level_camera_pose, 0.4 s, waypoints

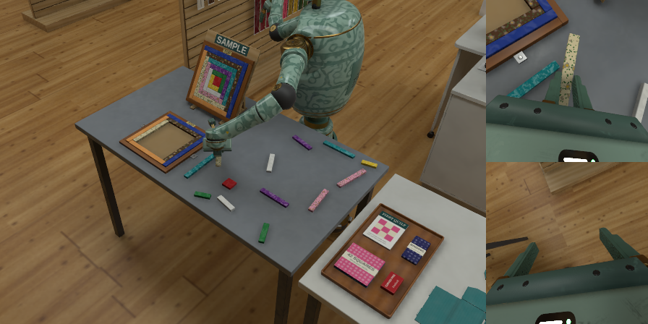R 154 1159 2533, -21 93 31, 78 -3 63, 110. L -97 1237 1445, -1 80 60, 100 -1 2, 20. Base. Camera 1313, 0 67 74, 100 0 0
R538790883479593531578497563110 L476809611499580560600499502020 B500500500

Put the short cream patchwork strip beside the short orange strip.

L440809620474581553590500544011
